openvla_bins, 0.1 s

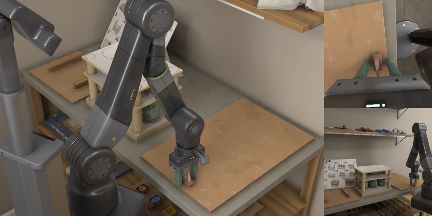R 77 228 1596, -1 81 58, -79 36 -50, 50. Base. Camera 1142, 1 -81 -58

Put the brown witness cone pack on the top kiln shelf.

128 128 128 128 128 128 23 128 128 128
